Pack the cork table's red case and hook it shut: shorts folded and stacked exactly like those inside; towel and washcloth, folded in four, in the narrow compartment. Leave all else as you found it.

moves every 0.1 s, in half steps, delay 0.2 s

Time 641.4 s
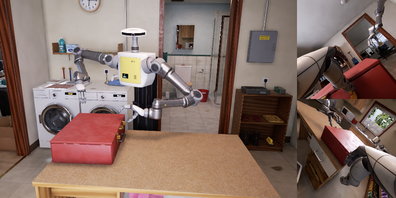C516 R367638718505599487536486408043t514521634i525581635m506581635r489582632e335548820 L461643644418557504557582496082t511498634i525400635m506400635r489399632e591618678

L527478487501500498500t500503500i500497500m500497500r500497500
L530478483499500496500t500501500i500499500m500499500r500499500
L530476481t499504500i500497500m500496500r500496500
L530476481499500498500t500501500i500499500m500499500r500499500
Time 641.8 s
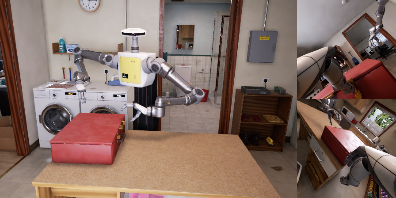C516 R367638718505599487536486408043t514521634i525581635m506581635r489582632e335548820 L465640642419559504559581496088t510501633i525396635m506397635r489396632e593615679

L530476481501500496500t499504500i500496500m500496500r500496499
L530476481m500496500r500497499e513484506
L530474481499500496500m500497500r500497500e510492509
L531474479500500494500i499499500e511486505
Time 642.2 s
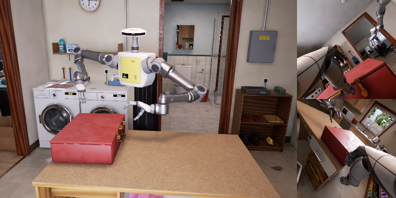C516 R367638718505599487536486408043t514521634i525581635m506581635r489582632e335548820 L472635637421561504561579496097t509506633i525392635m507392635r489392631e598608678

L529474477500500494500e512472493
L530474475500500494500
L530474475500500494500
L530472475500500494500
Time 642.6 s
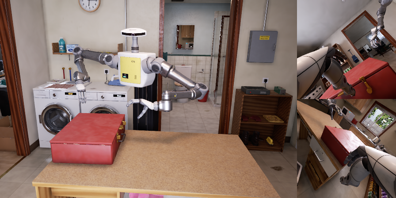C516 R367638718505599487536486408043t514521634i525581635m506581635r489582632e335548820 L478630633424564504564577496099t509506633i525391635m507391635r489391632e600605679

L529474477500500494500e509478496
L529474477498500493500e506490502
L530474475498500493500
L527474476500500494500
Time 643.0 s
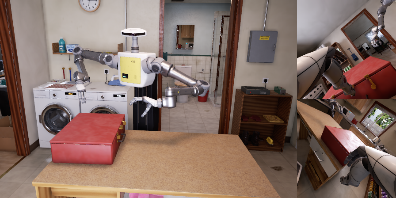C516 R367638718505599487536486408043t514521634i525581635m506581635r489582632e335548820 L485625627427569504568573495099t509506633i524391635m507391635r489391632e602598678

L518482486
hold
hold
hold
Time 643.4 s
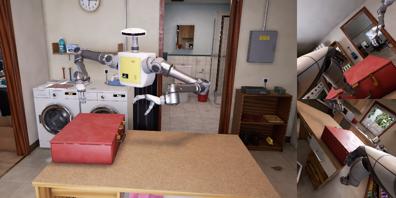C516 R367638718505599488536486408043t514521634i525581635m506581635r489582632e335548820 L488621623429571504571571496099t509506633i524391635m507391635r489391632e603596677

hold
hold
hold
hold
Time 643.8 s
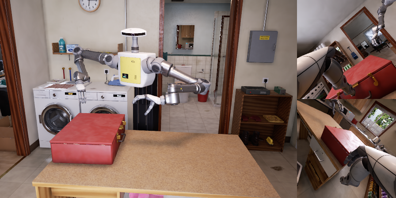C516 R367638718505599487536486408043t514521634i525581635m506581635r489582632e335548820 L488621624429571504570571495099t509506633i524391635m507391635r489391632e603596677

hold
hold
hold
hold
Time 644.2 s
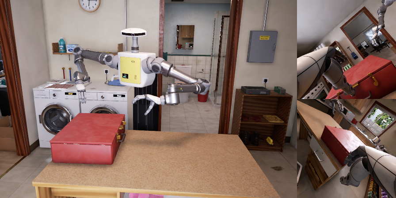C516 R367638718505599488536486408043t514521634i525581635m506581635r489582632e335548820 L488621624429571504570571495099t509506633i524391635m507391635r489391632e603596677

done
